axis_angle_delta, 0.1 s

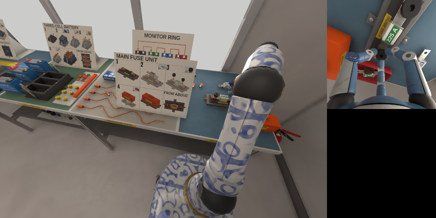R 552 -148 69, -1 -1 -100, 100 -4 -1, 21, tips 0 -20 147, 17 7 146, -16 8 146. Base. Camera 12 167 541, 60 13 -79, 21 -98 0

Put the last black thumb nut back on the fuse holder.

position: 0.2 -0.2 -0.1; rotation: 0.00 -0.02 -1.00 29.5; gripper: 0.7; thumb: 0.0 1.3 -0.5; index: -1.6 -0.2 -0.6; middle: 1.0 -0.6 -0.5
base: 0.0 0.0 0.0
